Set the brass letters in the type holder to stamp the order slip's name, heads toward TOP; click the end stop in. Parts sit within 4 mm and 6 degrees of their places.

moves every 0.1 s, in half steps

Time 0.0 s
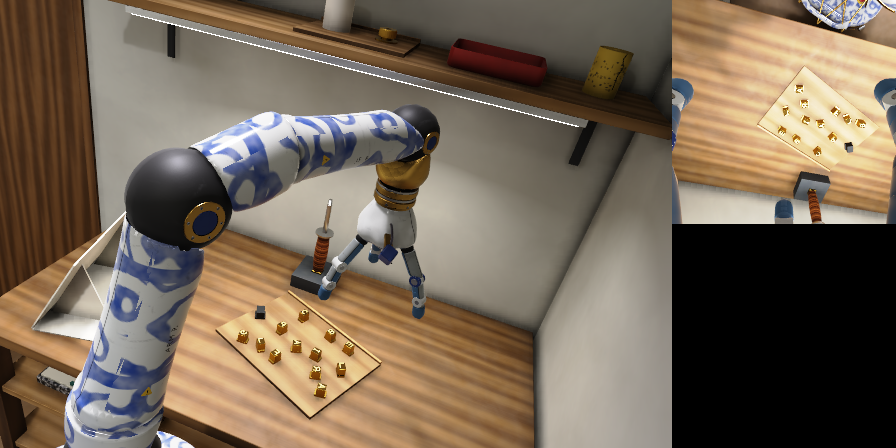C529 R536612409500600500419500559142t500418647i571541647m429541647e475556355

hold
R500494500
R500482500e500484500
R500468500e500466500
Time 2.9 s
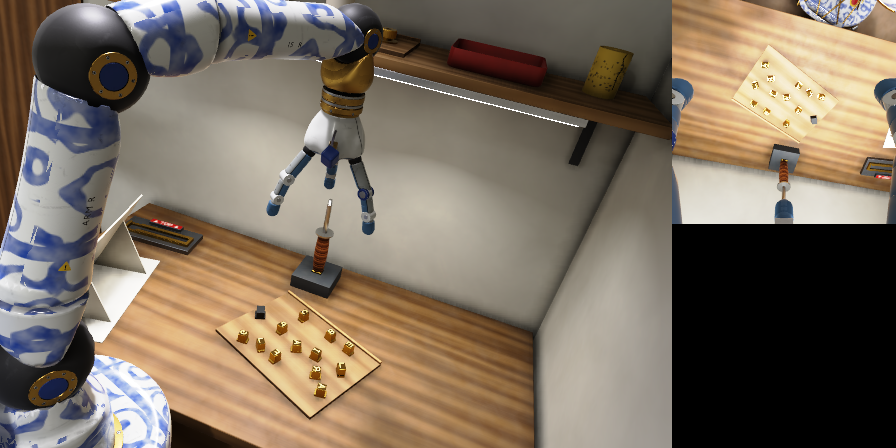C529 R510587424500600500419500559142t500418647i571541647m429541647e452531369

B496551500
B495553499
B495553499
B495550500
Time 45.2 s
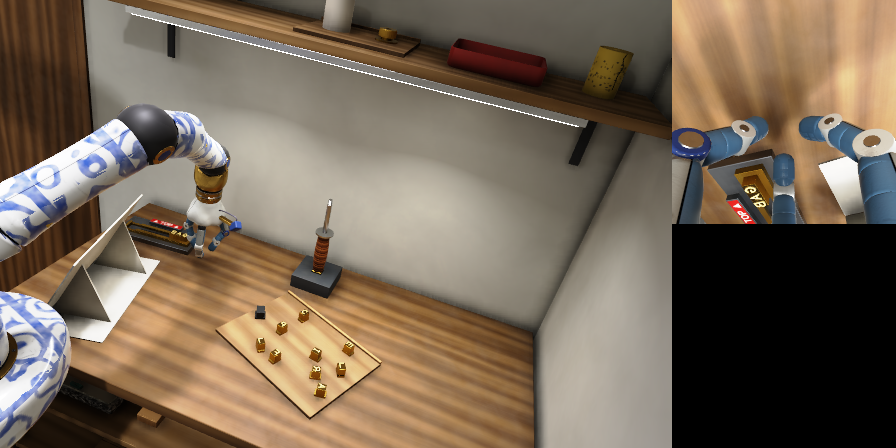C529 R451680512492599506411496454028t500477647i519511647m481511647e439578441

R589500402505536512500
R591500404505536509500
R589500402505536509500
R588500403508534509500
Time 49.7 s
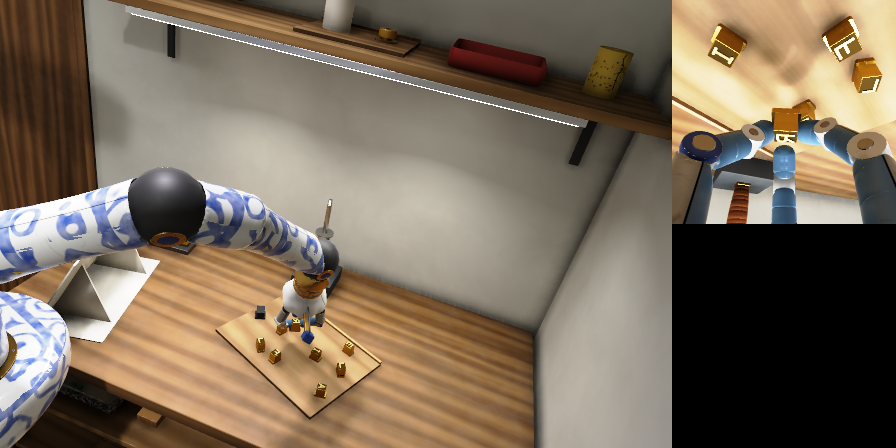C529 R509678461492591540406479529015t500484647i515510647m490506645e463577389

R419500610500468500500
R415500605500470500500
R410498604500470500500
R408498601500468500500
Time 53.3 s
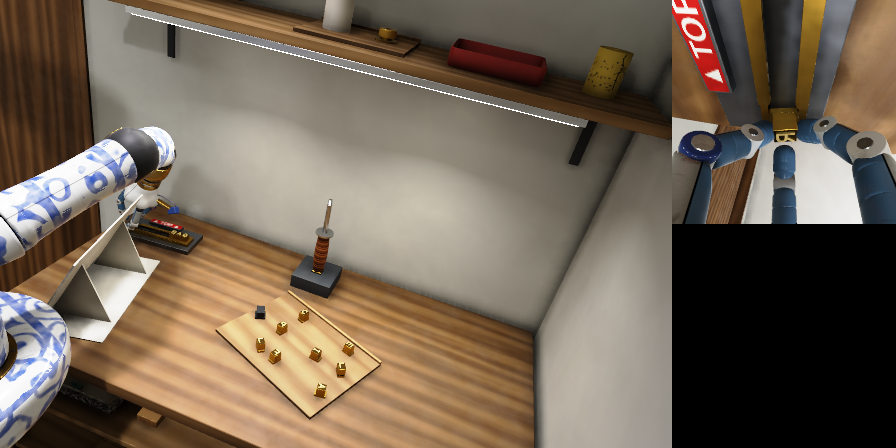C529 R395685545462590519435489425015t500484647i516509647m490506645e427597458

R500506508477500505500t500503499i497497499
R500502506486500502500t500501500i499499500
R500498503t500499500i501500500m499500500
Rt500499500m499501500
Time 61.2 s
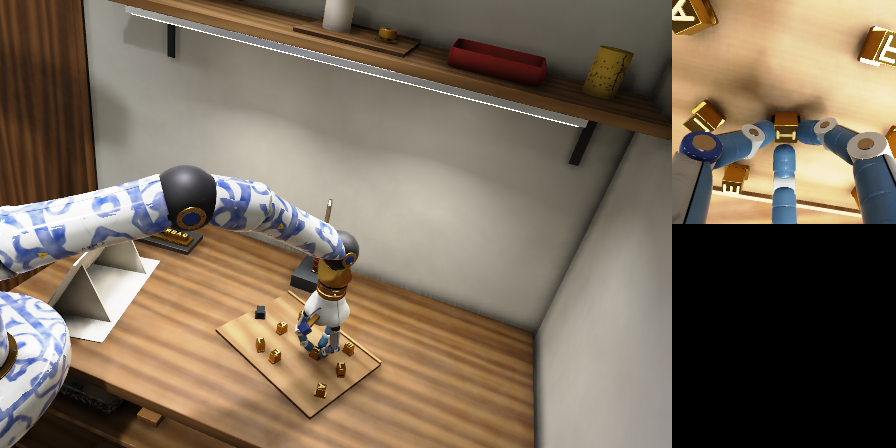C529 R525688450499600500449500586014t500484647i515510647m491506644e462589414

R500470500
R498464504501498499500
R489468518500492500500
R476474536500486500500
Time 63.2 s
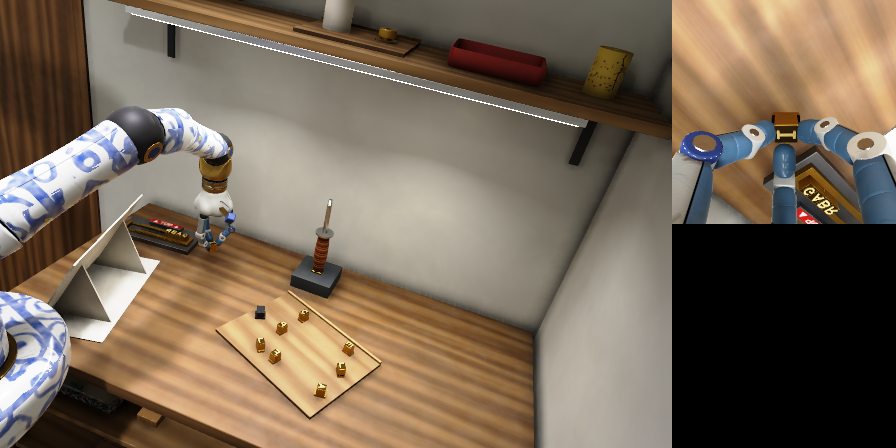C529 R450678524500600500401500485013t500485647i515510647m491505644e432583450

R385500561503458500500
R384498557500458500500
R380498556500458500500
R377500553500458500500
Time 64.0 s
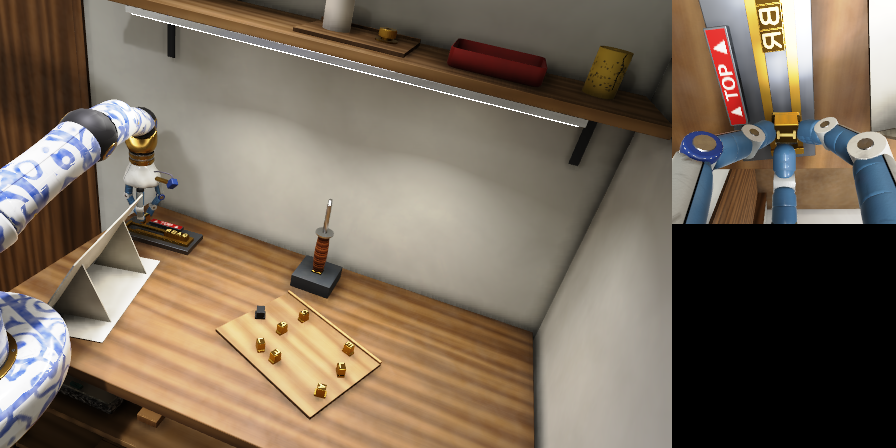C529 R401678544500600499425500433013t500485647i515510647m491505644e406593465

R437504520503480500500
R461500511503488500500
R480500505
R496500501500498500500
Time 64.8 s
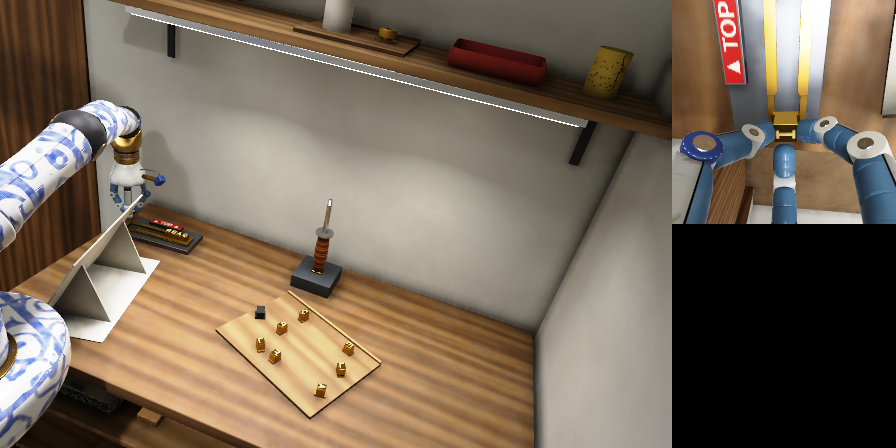C529 R394681546501600504431503427013t500484647i516510647m491505644e401595467

R502526496520500495500
R500522494519500497500
R499516496514500498500
R499510496
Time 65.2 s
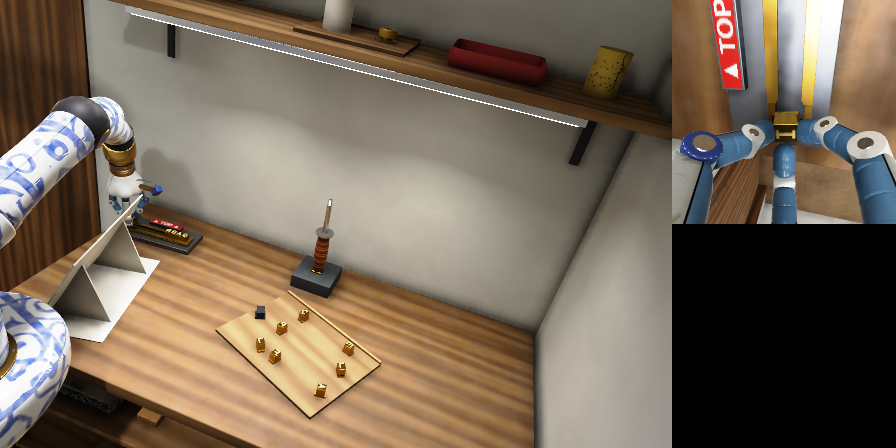C529 R394685546503599515431513428013t500484647i516510647m491505644e404588464

R499506493
R499502493
R500500497493500501500
R500502500486500502500
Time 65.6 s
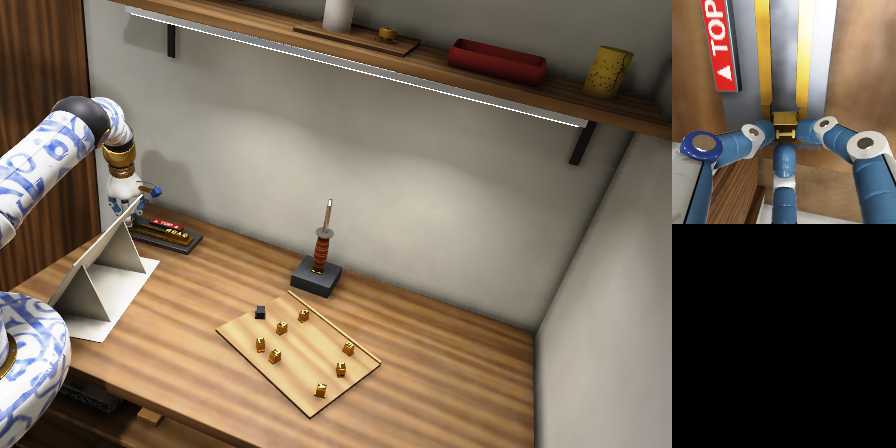C529 R394686545502599512431511428013t500484647i516510647m491505644e404588464

R501504504480500505500
R501506507478500506500t500503499i497496498
R501504504484500504500t500501499i499499499
R500502503t500500499i500501500m499500500
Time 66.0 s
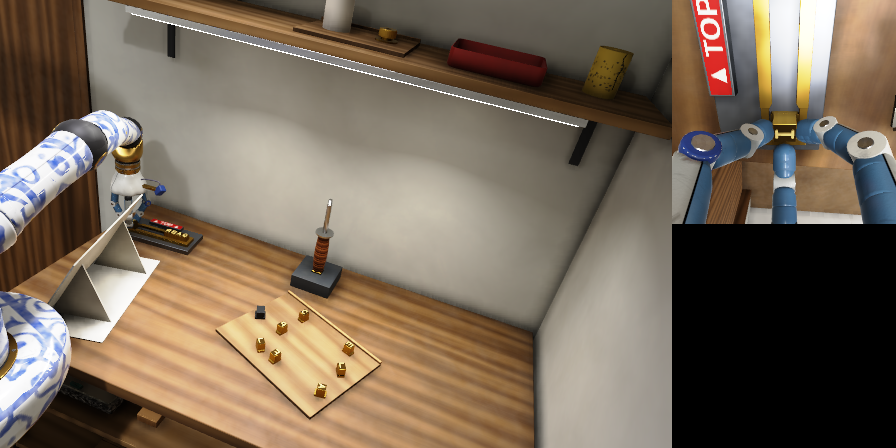C529 R394687546500600500431500427014t500483647i516510647m491505644e400600468

R501498501t500499500i501501500m499501500
Rt500498500i502501500m498501500
R506498497t500498500i503501500m497502500
R514498495t500494500i505502500m493504501
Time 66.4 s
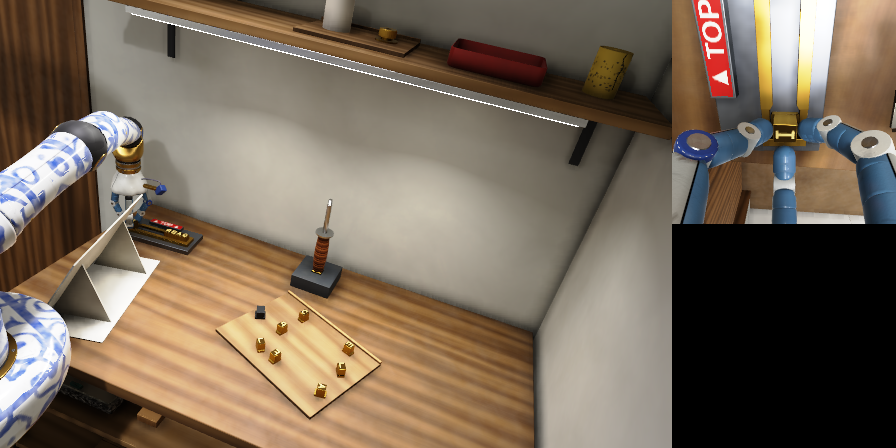C529 R395686546500600500431500427020t500481647i518511647m489507644e400601468

R520496492t500493500i505502500m491505502
R523496493t500495500i503501500m492504502
R524496494i501500500m494503501
R524500494
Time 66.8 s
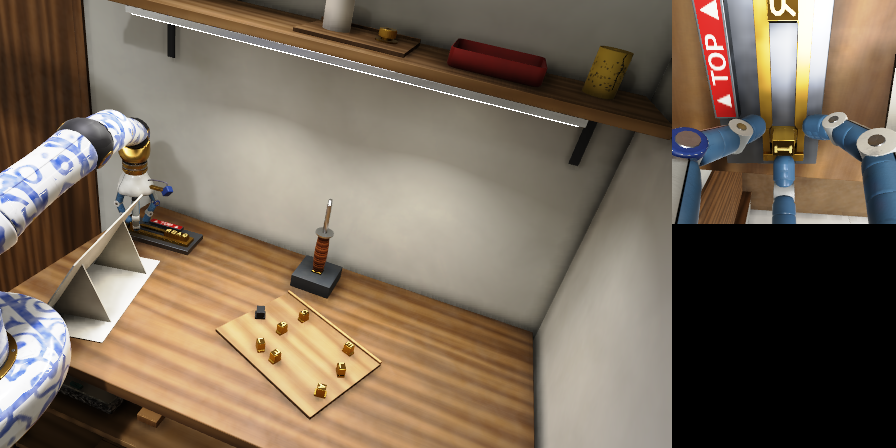C529 R399686544500600500431500427033t500475647i522513647m480512646e403598467

R526500493
R529500493
R533498492
R537500490
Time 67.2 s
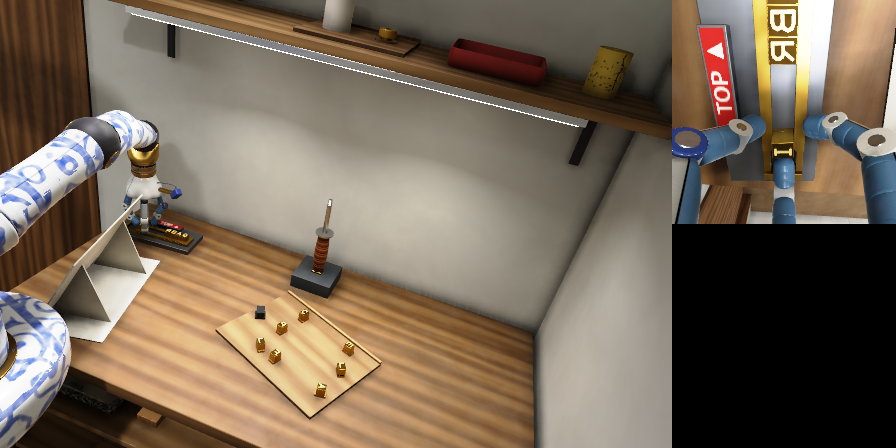C529 R406686543500600500431500428034t500475647i522513647m478512646e407597466

R546498488
R551498488
R549500488
R540500490
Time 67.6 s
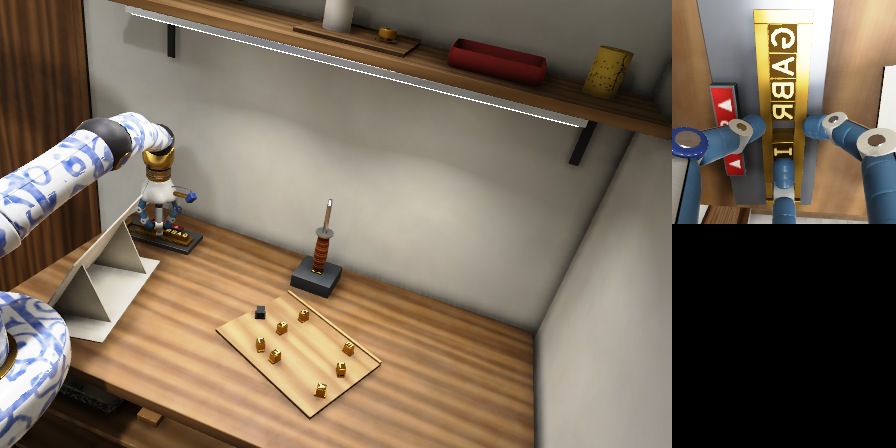C529 R415686540500600500431500428034t500475647i522513647m478512646e413596464

R527500494
R519500497
R510500496
R506500497
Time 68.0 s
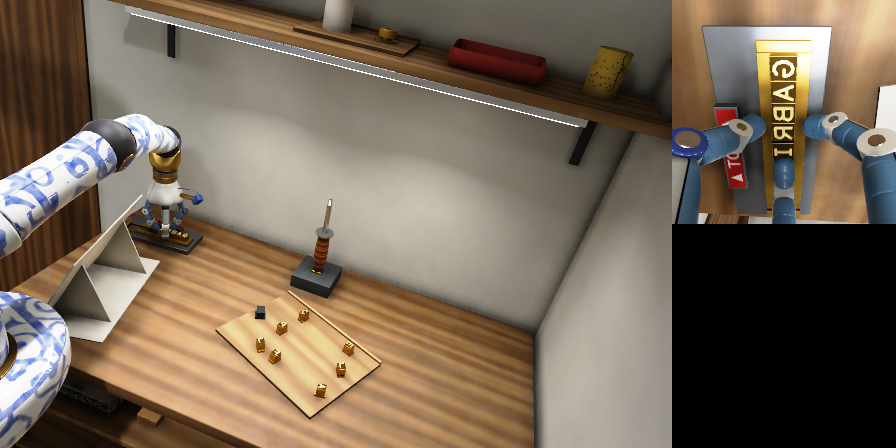C529 R419686540500600500431500428034t500475647i522513647m478512646e415596463

R504498499
R504500499
hold
hold
hold
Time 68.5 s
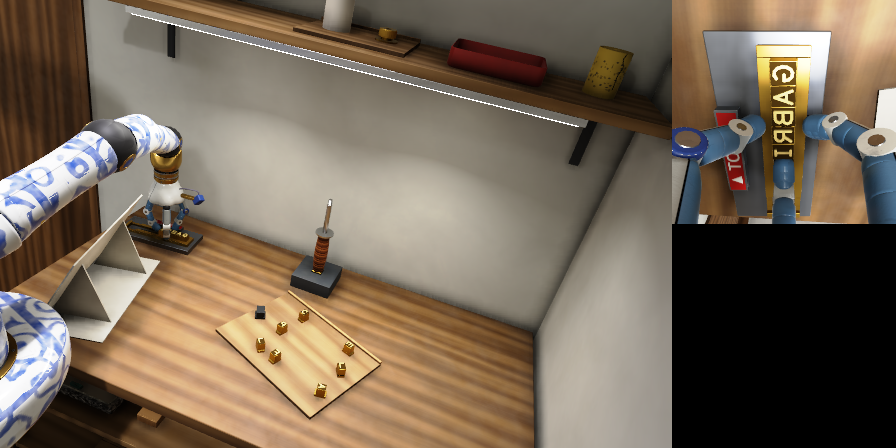C529 R420686540500600500431500428034t500475647i522513647m478513646e415596463

R500490500t500503499i498499499m502499500
R501482499t500504498i495497498m504498498
R504476496500502500500t500504499m504498499
R512476492500504500500
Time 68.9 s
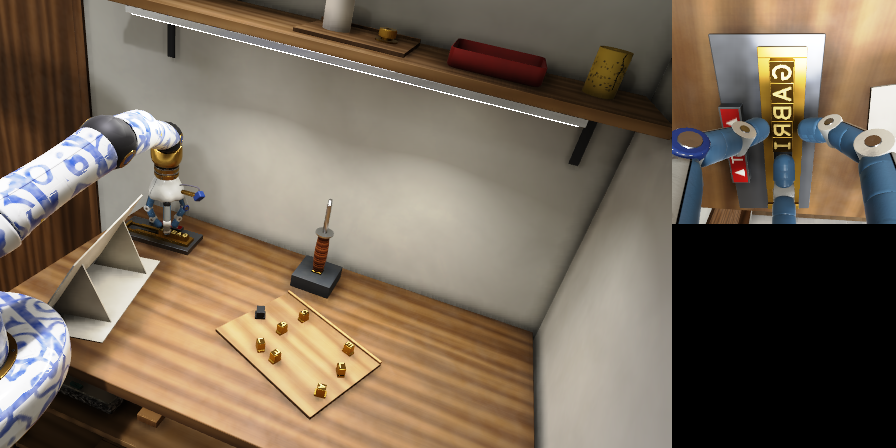C529 R420683539500600500430500428026t500479646i518510645m481511645e416594462

R531482480501514501500
R554488464500524503500t500499501i501501501m499500501
R577492445501536504500t500498501i503502502m499501501
R595494435501546504500
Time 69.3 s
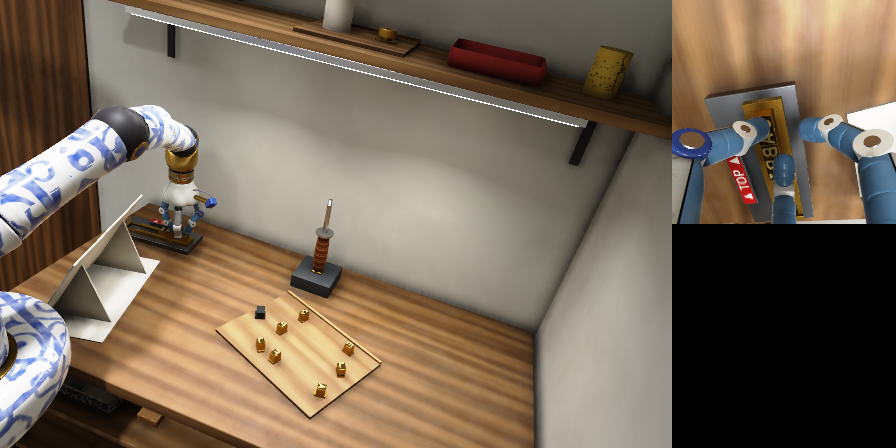C529 R433680531498600502417499444028t500478646i519511646m481511646e423586457

R607496427503552506500
R611498423503552506500
R614500420503554506500
R613500422501554504500
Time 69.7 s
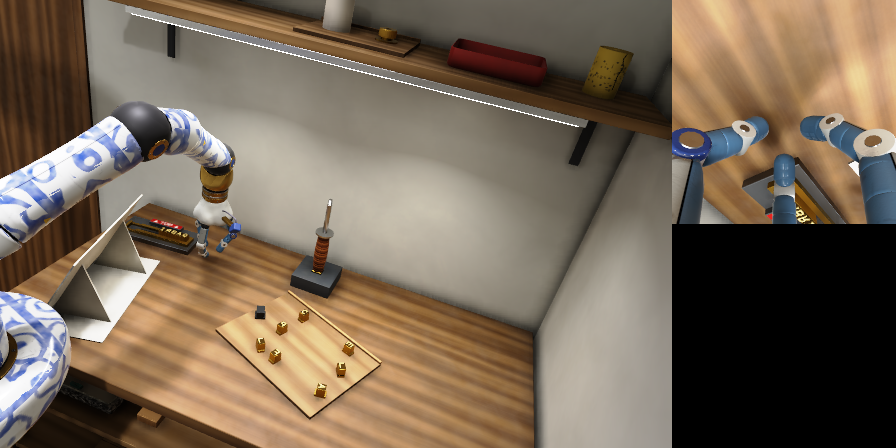C529 R456680515496600505402497479029t500478647i520512647m481511646e436579445

R611500423503554503500
R610500421504552502500
R614498420506554503500
R614500420506554503500
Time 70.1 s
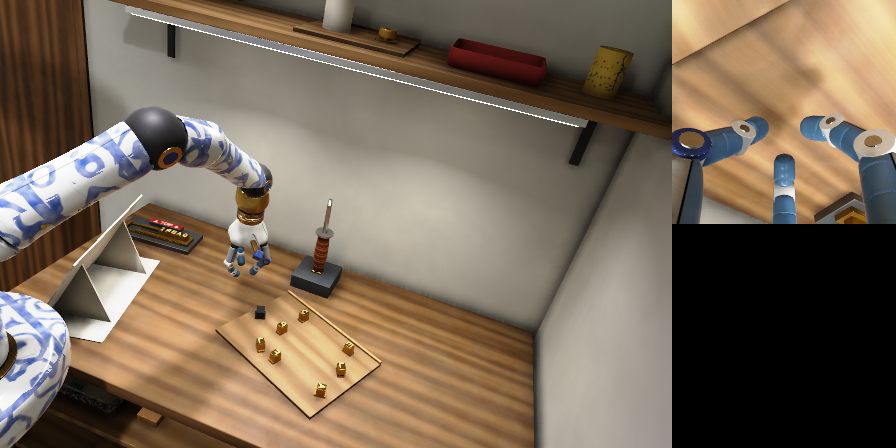C529 R479680499496599510402494518029t500478647i520512647m481511646e445576433

R611500423504552502500
R613500422504554502500
R610500421506554500500
R611500423504554499500
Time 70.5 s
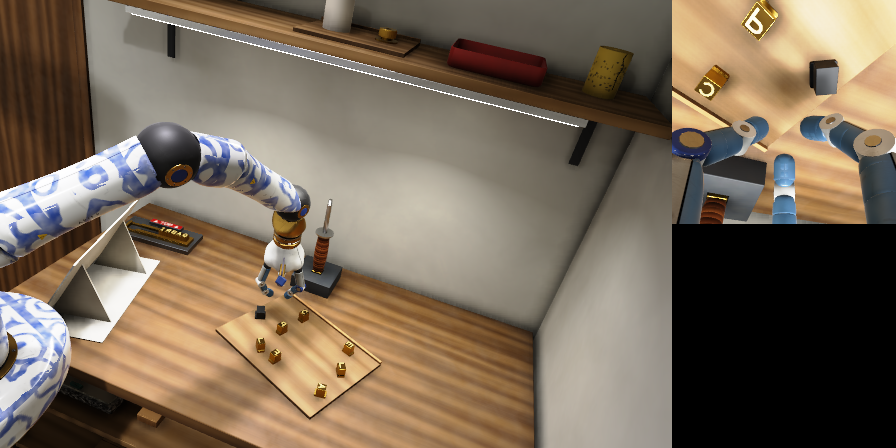C529 R503680482500599515416492554029t500478647i520512647m481511646e453577424

R613500422504554499500
R613500422504554499500
R610502421506554497500
R607502424504552496500
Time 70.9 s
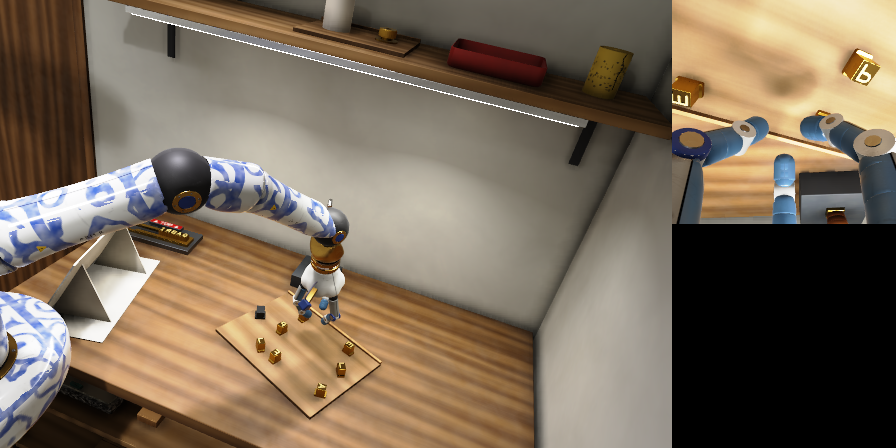C529 R526680466507598516443490582029t500478647i520512647m481511646e459583416

R598510432504546496500
R579516447504538496500
R554514464502526496500
R535508476500518497500
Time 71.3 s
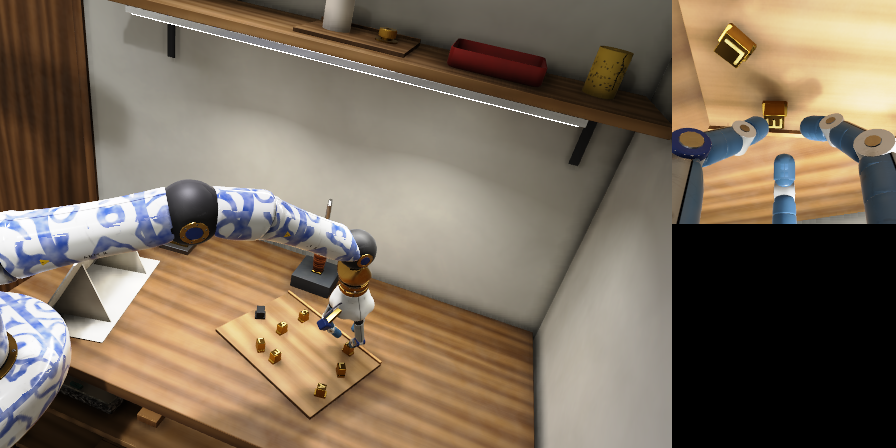C529 R541683456512598516464489593029t500478647i520512647m481511646e464593413

R515504489
R504502496
hold
hold
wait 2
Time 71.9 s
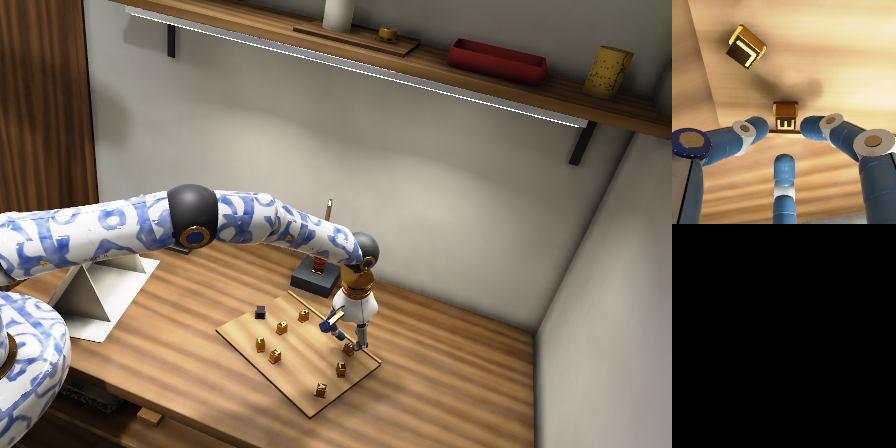C529 R542683455513598516466490594029t500478647i520512647m481511646e464595413

R503502506
R505508512
R505516509
R503520503
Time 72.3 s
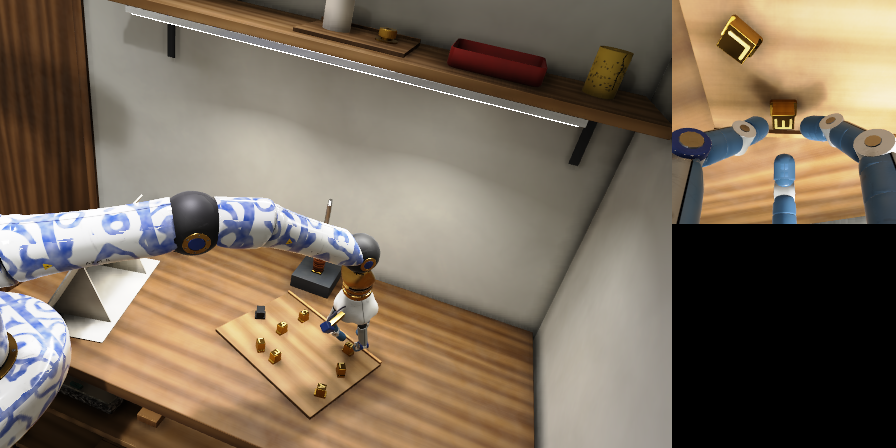C529 R543686457513598516466490594029t500478647i520512647m481511646e465599414

R501518499
R499514499t500503500i497498500m501499500
R500508500t500508500i493496500m506496500
Rt500505500i495497500m508495500
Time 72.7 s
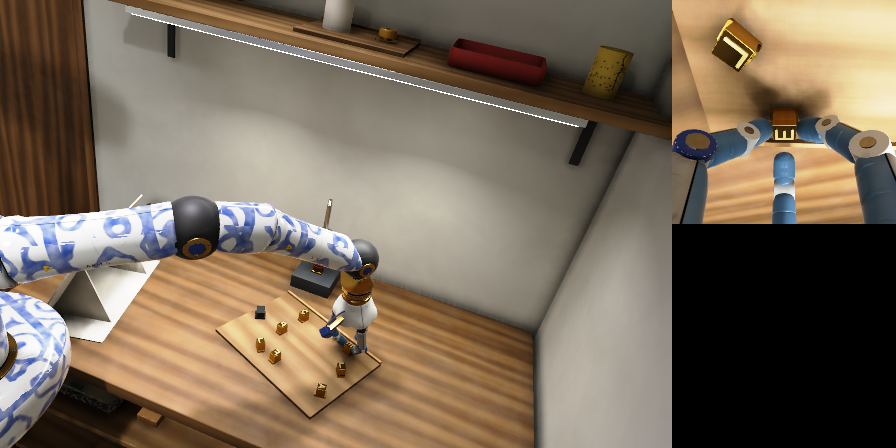C529 R543688457513598516466490594021t500482647i516510647m484510646e465601414

R500502500t500505500i495497500m504498500
Rt500500499i500499499m504498500
R500500500t500504498i495497497m502499498
Ri495496497m503498498
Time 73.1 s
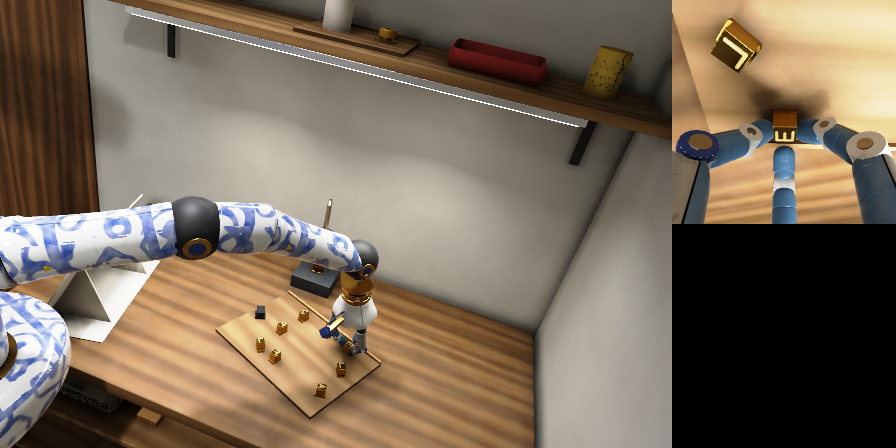C529 R543688457513598516466490594016t500483646i515510647m489507645e465601414

R500498500
R500490500
R500480500
R499470501
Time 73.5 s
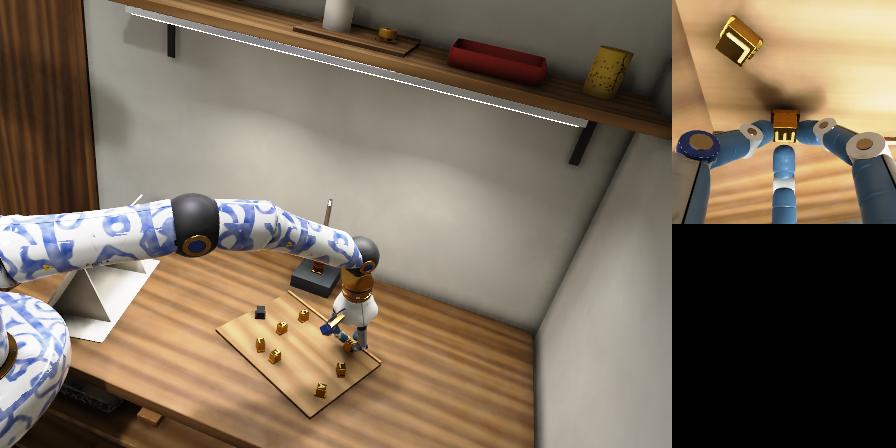C529 R543686457513598516466490594014t500483646i514510647m490506645e465600414

R496466504500502500500
R485468516500504500500
R470474535500508500500
R451478561500514500500
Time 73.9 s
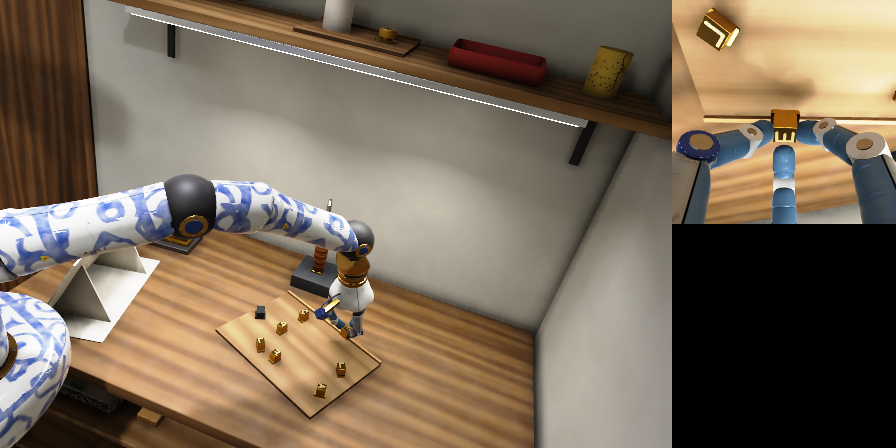C529 R539680462514598515470490595014t500483646i514510647m490506645e463593416

R433480581500518500500
R418486591500520500500i497495498
R408494601500524503500
R402498600500524503500
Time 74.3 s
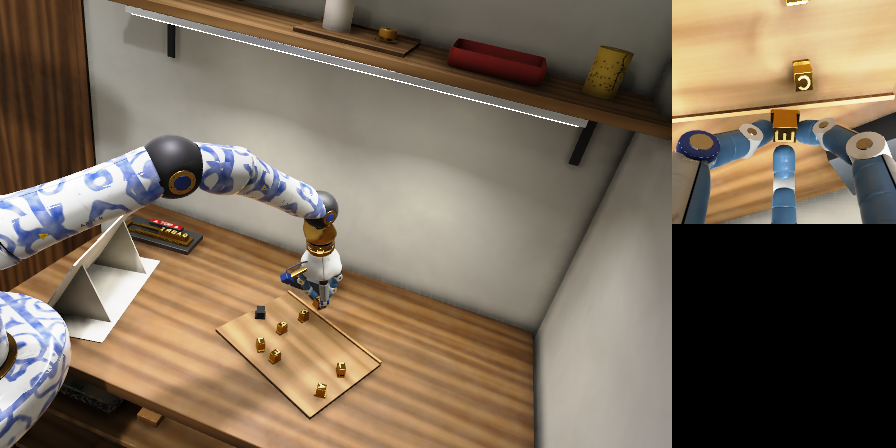C529 R522678481516598513486490598014t500483646i515510647m490506645e454583427

R399500597500524500500
R398498590500524500500
R395498590500526500500
R391500586500526503500
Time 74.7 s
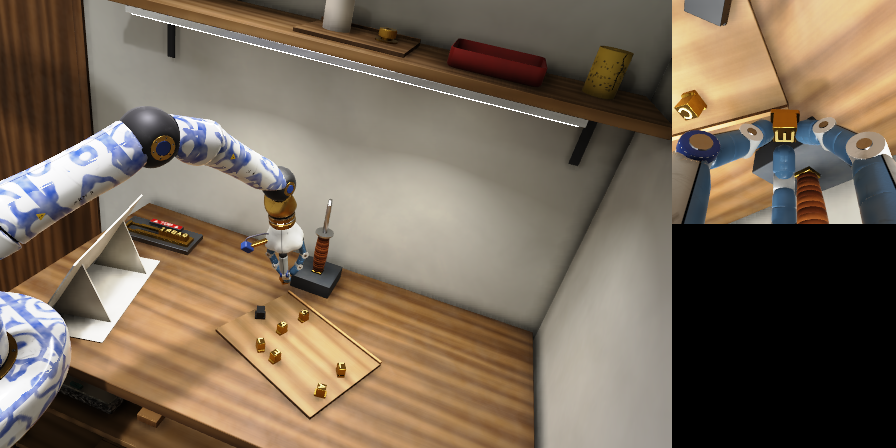C529 R500678500519598510504490599014t500483646i515510647m490506645e441578440

R390500581500524503500
R390498576499524501500
R388498576500524500500
R384500571500524500500
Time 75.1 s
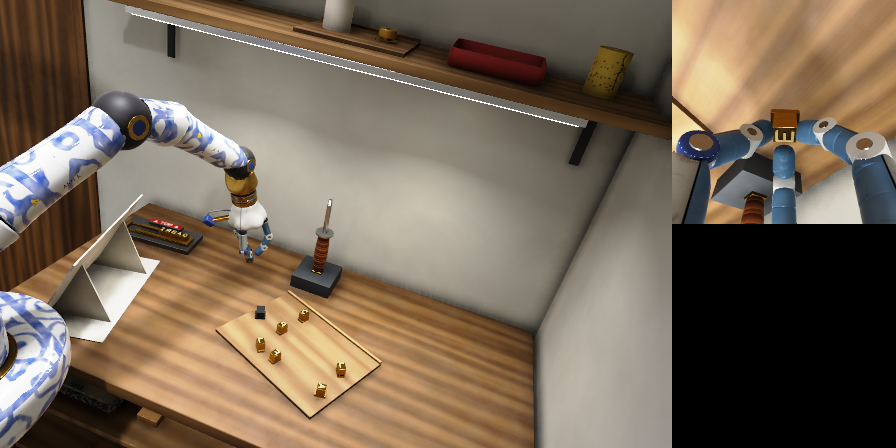C529 R477678516520598506521490597014t500483646i515510647m490506645e426578451

R384500566500524500500
R380498564500524500500
R378498560500524500500
R374500555500526500500
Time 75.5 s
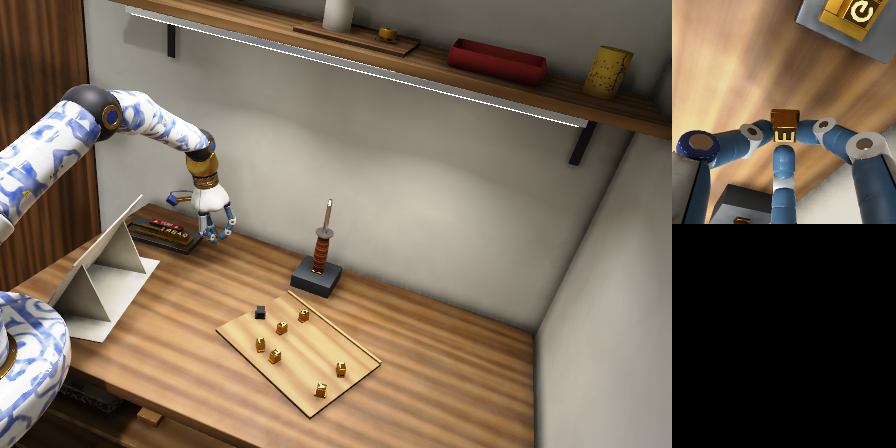C529 R452678529521598502538490592014t500483646i515510647m490506645e411580460

R373500554501526501500
R372500549501524501500
R369498547499524501500
R367498541499524501500
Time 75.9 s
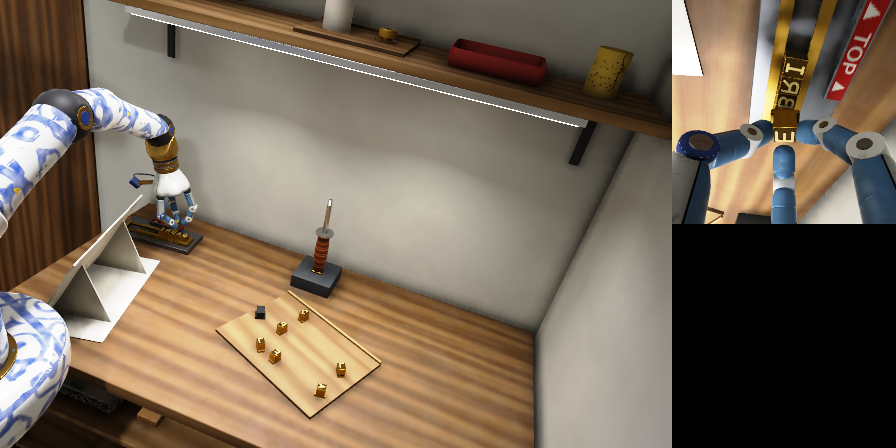C529 R425677539521598498554490583014t500483646i515510647m490506645e396586465

R368500537500524500500
R383504529501522501500
R403506524501518501500
R433504515500512500500
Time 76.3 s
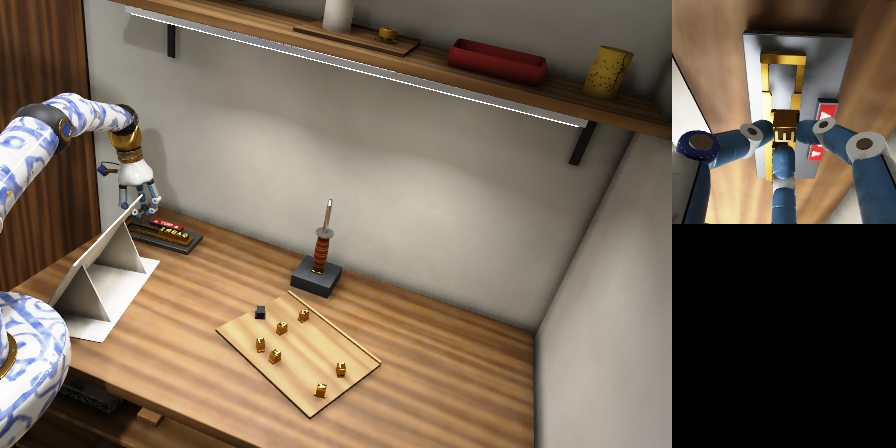C529 R402678545520598496566490575014t500483646i515510647m490506645e384595468

R459502508500508500500
R481500503
hold
hold
hold
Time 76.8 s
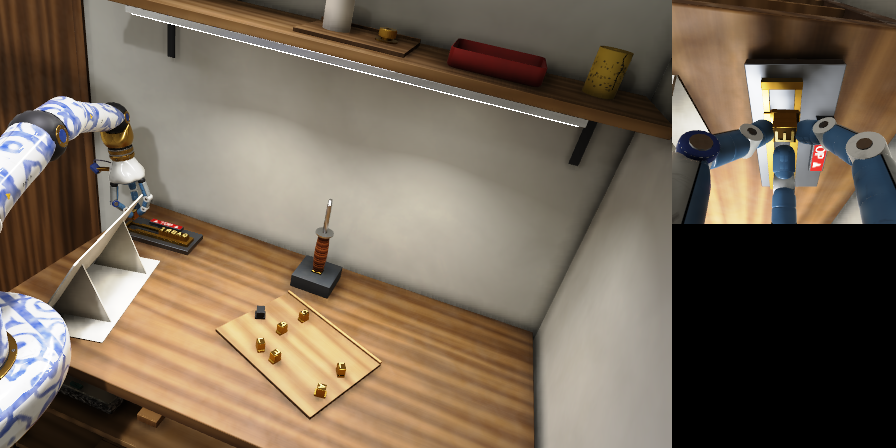C529 R398678545520598495568490573014t500483646i515509647m490506645e382599469

R499512499507496499500
R497526497516494496500
R497528494520496495500
R497522494519498497500
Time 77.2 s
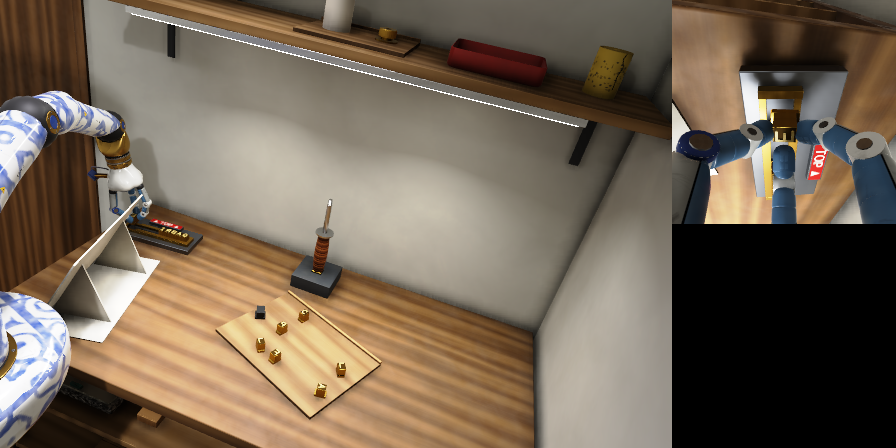C529 R398683545522597504565482573014t500483646i515509647m490506645e379591467

R499516496513500496500
R499510496509500498500
R499506493
R499500493500500500500
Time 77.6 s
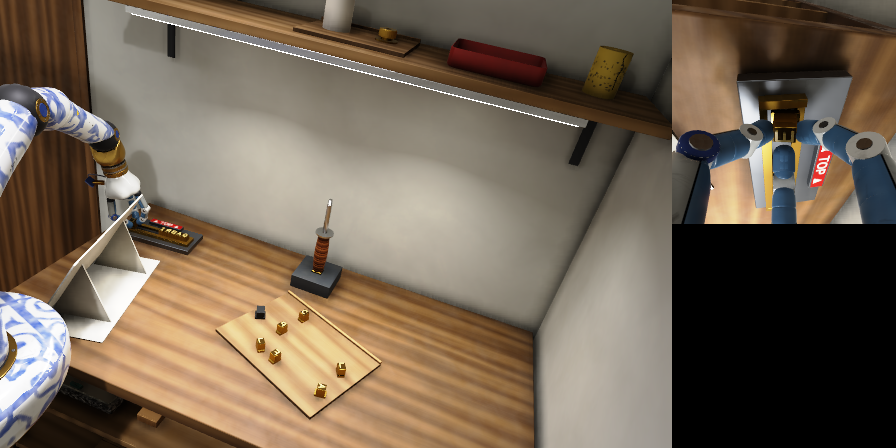C529 R398686544524597511565476572014t500483646i515509647m490506645e377587465

R500500497493500501500
R501502501484500504500
R503504506478500506500
R501506507478500506500i498496499
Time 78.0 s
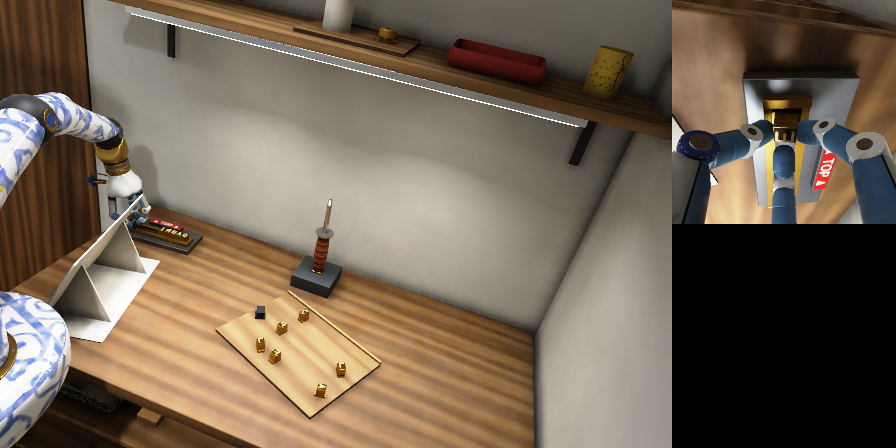C529 R398686544522598502565484574014t500483646i515510647m490506645e379594468

R503504506487500504500t500501500i499499500
Rt500499500i501500500
R501498501t500498500i501501500m499501500
Rt500498500i502501500m498501500
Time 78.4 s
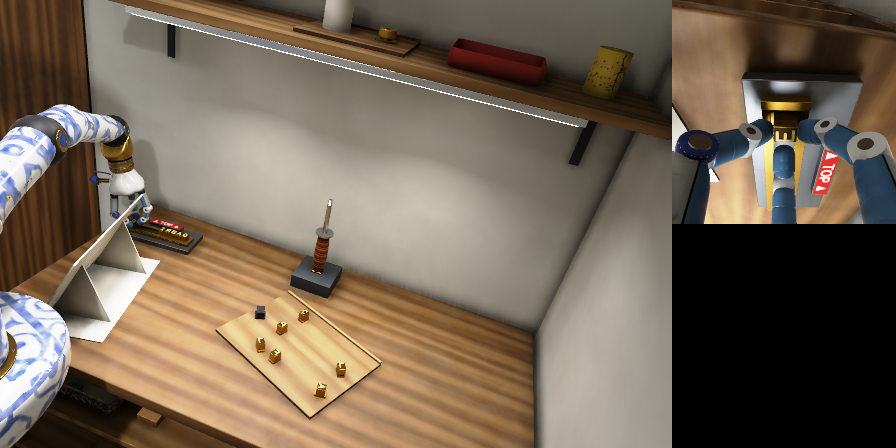C529 R398686545520598496566490575016t500482647i516511647m490506645e382602469

Rt500497500m497502500
Rt500495500i505502500m493504501
Rt500495500m492505502
R500492500t500496500m493504502
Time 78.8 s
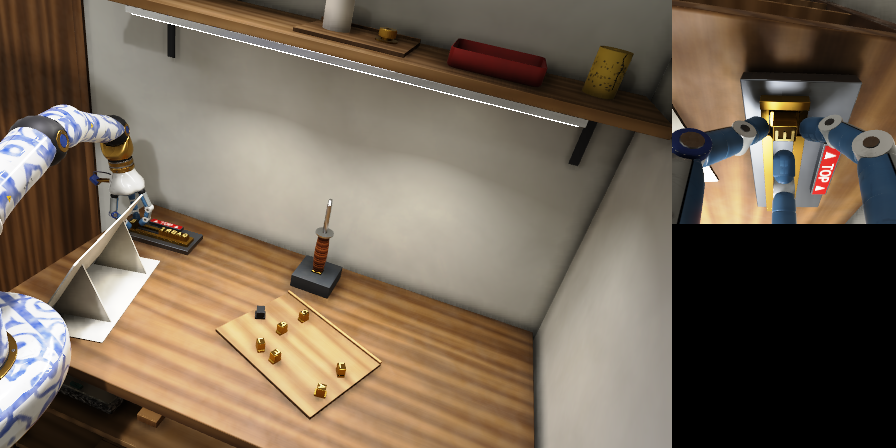C529 R398686545520598496566489575027t500477647i520512647m484510645e382602469

R500484500m495503501
R500478500500504500500
R500480500500512503500
R500486500501526504500
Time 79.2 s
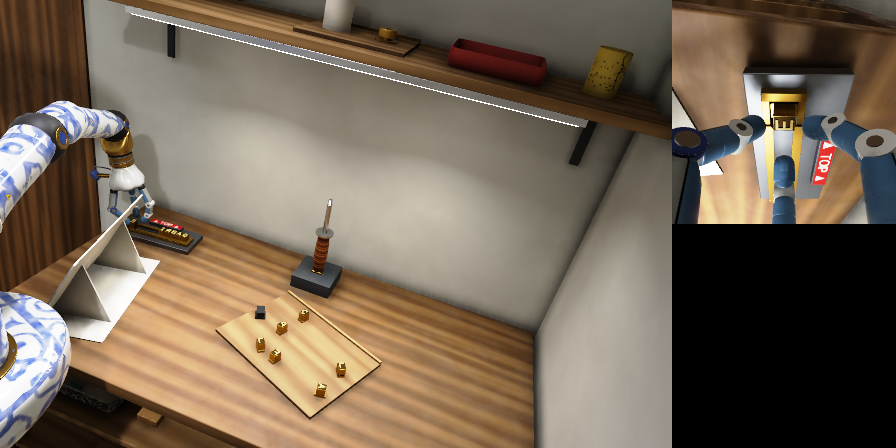C529 R398683545519598496568490572033t500475647i521513647m479512646e382600469

R501494499501540507500
R500498500504558510500
R501502499506572513500
R501500499509580513500
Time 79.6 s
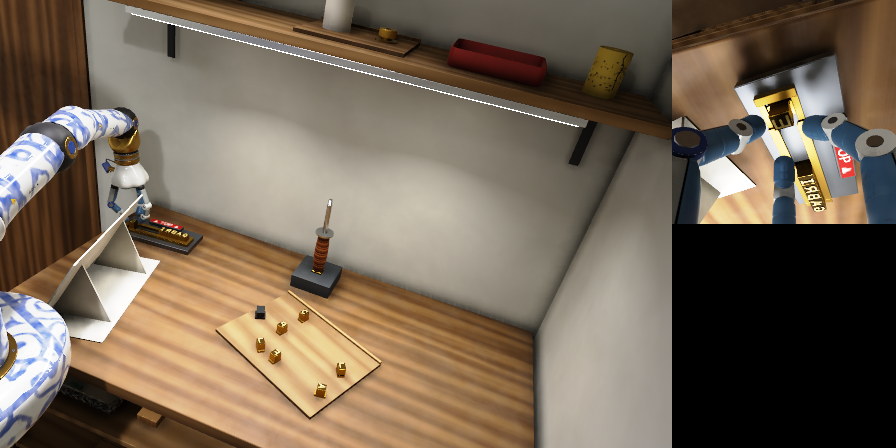C529 R398682545510599493592493540033t500475647i521513647m479513646e386604470

R499500499511580512500
R500498500511574509500
R500498500511560506500
R500500500508542503500
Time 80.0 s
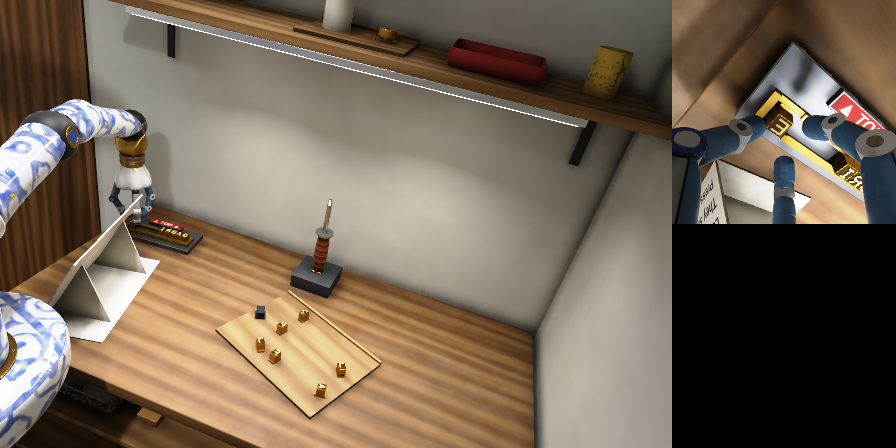C529 R397682545501600498599499488033t500475647i521513647m479513646e387597469

R499504499506526503500
R500514500
R503520500
R510518496500500500500
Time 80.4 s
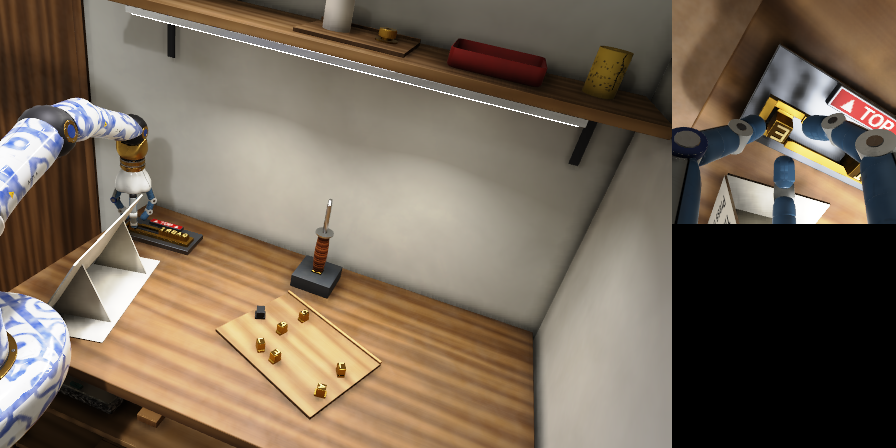C529 R397685545499600500597501477033t500475647i521513647m479513646e387596468

R517510495
R526504493
R529502493
R533500492
